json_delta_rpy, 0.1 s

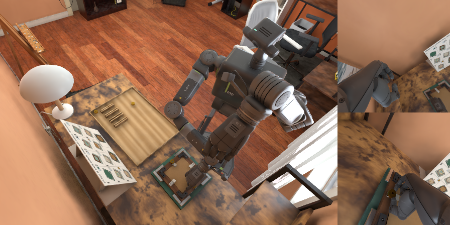R 497 34 49, 0 0 -100, 96 -29 0, 9, tips 14 30 107, 18 62 108, 7 46 63, -10 43 55, -22 42 51. L 580 35 621, 0 0 -100, -97 25 0, 6, tips 17 -32 106, 18 -62 108, 6 -43 74, -10 -41 66, -22 -39 59. Base. Camera 893 36 1145, -52 -27 -81, -56 82 8

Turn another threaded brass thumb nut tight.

{"right": {"grip": 0.00, "thumb": {"thumb_x": -1.7, "thumb_y": -3.9, "thumb_z": 3.0}, "index": {"index_x": -1.0, "index_y": 4.2, "index_z": 3.2}}}
